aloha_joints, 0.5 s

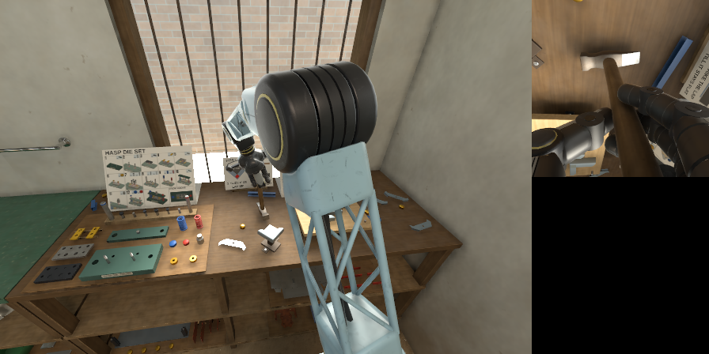R joints -25 21 -16 96 -16 59 16, 736 54 199, 16 -30 -94, 99 6 15, 12, tips 0 -16 174, 30 6 177, 0 19 178, -30 -6 172. Torso joints 309. Base. Head -12 33. Camera 27 185 700, 82 -18 -55, -21 -98 0
[-0.431, 0.363, -0.277, 1.673, -0.276, 1.025, 0.274, 0.08, 0.000, -0.016, 0.174, 0.030, 0.006, 0.177, 0.000, 0.019, 0.178, -0.030, -0.006, 0.172, 0.309, 0.000, 0.000, 0.000, -0.212, 0.584]

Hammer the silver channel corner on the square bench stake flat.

[-0.429, 0.339, -0.275, 1.621, -0.273, 1.097, 0.252, 0.00, 0.000, 0.003, 0.165, 0.030, -0.007, 0.170, 0.000, 0.002, 0.172, -0.030, -0.006, 0.172, 0.310, 0.000, 0.000, 0.000, -0.212, 0.584]
